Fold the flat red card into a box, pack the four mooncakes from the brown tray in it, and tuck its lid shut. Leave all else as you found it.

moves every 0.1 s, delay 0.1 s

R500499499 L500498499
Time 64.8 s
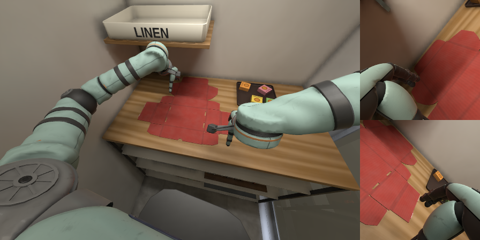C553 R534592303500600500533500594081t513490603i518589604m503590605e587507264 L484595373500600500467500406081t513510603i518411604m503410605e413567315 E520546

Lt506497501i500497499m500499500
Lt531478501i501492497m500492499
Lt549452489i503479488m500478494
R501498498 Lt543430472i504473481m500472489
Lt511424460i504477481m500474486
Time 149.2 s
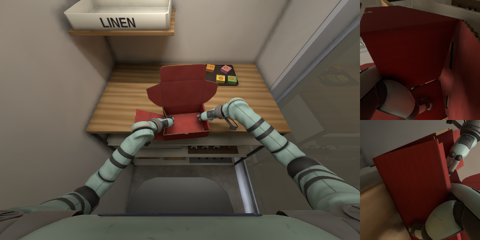C557 R527639338495588546401499490005t510531604i517548605m504549603e596605265 L478635335485561578401494485000t515466604i518456606m504458605e417622245 E500552

R502516500t504510497 Li497526484m500511493
Rt504509497m500501500 Lm499513492
Ri500496499
Lm500511493
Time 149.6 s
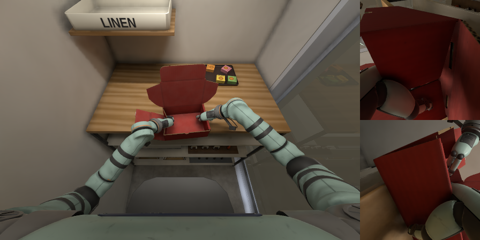C557 R527639338496589545400500490007t510530604i518547604m504551604e595605266 L478635335485561578401494485000t514466604i518456606m503458605e417622245 E500552

R503513501i500497499 Lt504467480i497524487m501508495
R503509501 L500499501495500499500t501483493i499511495m500504498
R503504501 L498497501488500497500t500501500i500499500m499500500
R503502501 L497496501484500496500m500499500
Ri500495498 L496496501483500496500t500499500i499501500m500501500
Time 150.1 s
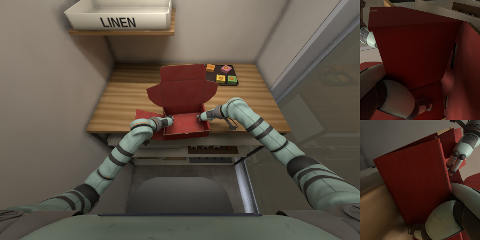C557 R527639338496589545401500490007t511530604i518548604m504551604e596604266 L478635334486567573401496485000t514467604i519455606m503458605e417621248 E500552

L495496500483500495500t500499499i500500499m500500499
L495496500483500495500t500501499i500499499m500499499
L497496500488500497500t500507500i500491499m500489500
Rt502509497 L499497500t499508500i500490500m500491500
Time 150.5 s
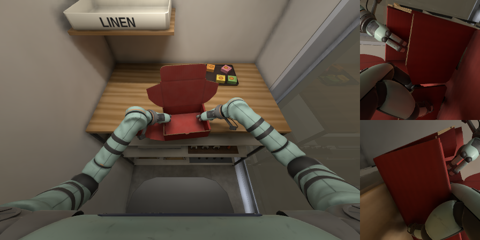C557 R527639338496589546401500490007t511530604i518548604m504551604e596604265 L476634334492585553401499486001t514469604i518455605m503456605e414618255 E500552

L500482499i500493500m500491499e501498507
L500460499t499502500m500498500e500493517
L497456498497497497500t499505500i500496500m500495500
L493464496494493492500t500503500
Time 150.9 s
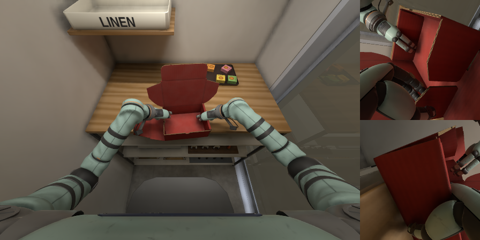C557 R527639337495589546401500490007t511531604i518548604m504551604e596604265 L475625333493587549401499486018t513476604i518446605m503446605e413615260 E500552

L489473494492491489500t500507500i499494500m501493500
L485480493490490489500t500503500m501496500
Rt502508498 L482488493490489488500t500506500i500495500m500495500
L479494494490489488500t500502500i500498500m500498500e491503486
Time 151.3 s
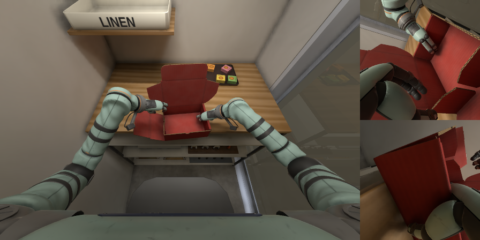C557 R527639337495589546401500490007t511531604i518548604m504551604e596604265 L471613330500592538404511473028t513481604i518441605m504440605e409613262 E500552

L478496495490489488500t500507500i500494500m500494500
Rt502509497m500499500 L478496495490489488500t500502500i500498500m500497500
L478497494490489488500t500507500i500494500m500494500
L478497494490489488500t500502500i500499500m500498500
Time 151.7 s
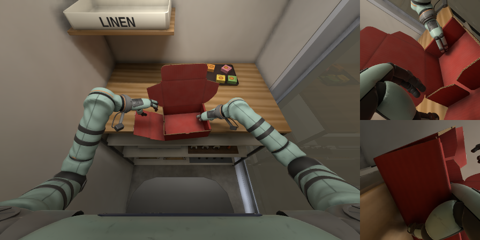C557 R527639337495589546401500490007t511531604i518548604m504551604e596604265 L462611328513596525414523455038t513486604i518436605m504435605e404613256 E500552

L479498495491489488500t500507500i500494500m500495500
L479499495491489489500t500503500i500499500m500498500e494503483
L479500494490489489500t500506500i500494500m500494500e496503483
L481502494490489488500t500502500i500499500m500499500
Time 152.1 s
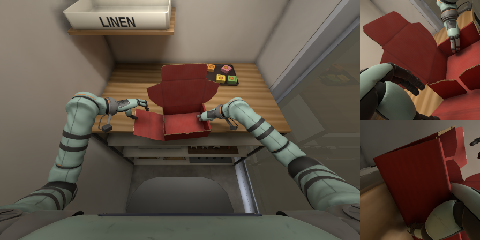C557 R527639337495589546401500490006t511531604i518548604m504550604e596604265 L452610325527595514428530437048t512491604i518431605m503431605e400614249 E500552

L481503494490489488500t500506500i500494500m500495500
L481503494490489488500t500501500i500499500m500499500
L481503494490489488500t500505500i500493500m500494500
L481503494490489489500t501500500i500499500m500499500
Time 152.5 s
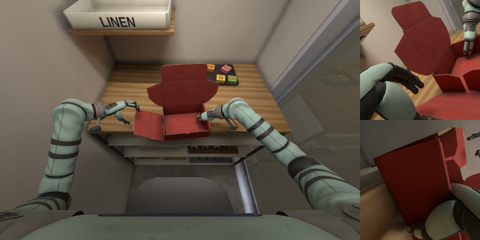C557 R527639337495589546401500490006t511531604i518548604m504550604e596604265 L444612322543590506446531422056t512496604i518427605m503427605e398614240 E500552

L481503494491489488500t500505500i500494500m500494500
L481503494491489488500t500505500i500495500m500495500e501502484
L487502496493493492500m500495500
hold
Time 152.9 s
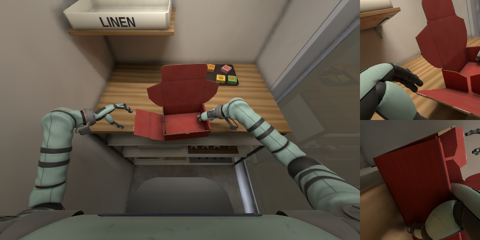C557 R527639337495589546401500490006t511531604i518548604m504550604e596604265 L436613320559581502466527410065t513499604i518422606m503422605e397615233 E500552

L500499499
L501499499
L501499499500500500500
hold
L501499500
